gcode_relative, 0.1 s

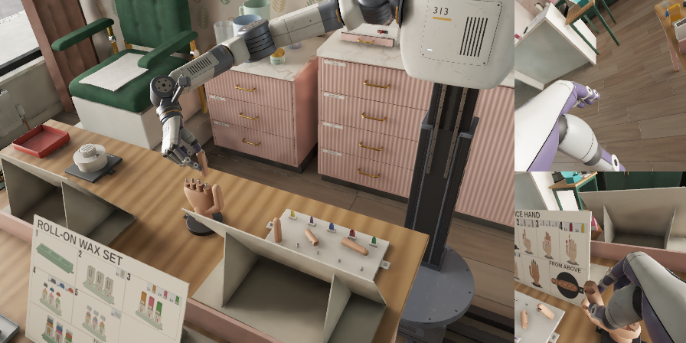R 577 -494 220, -7 71 -70, 99 10 0, 6, tips 14 32 124, 16 61 126, 7 45 63, -10 43 56, -22 42 51. L 449 249 431, 0 0 -100, -94 -34 0, 96, tips 15 12 123, 21 -106 124, 4 -106 125, -13 -107 122, -28 -104 102. Base. Camera 1269 137 913, -65 -43 -62, -50 86 -8

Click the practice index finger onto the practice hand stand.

T1 G91 G1 X0.8 Y0.2 Z-0.3 A0.0 B0.0 C0.0 S0.0
T1 M100 (thumb) 0.1 -1.4 0.6
T1 M100 (index) -0.3 1.4 0.5
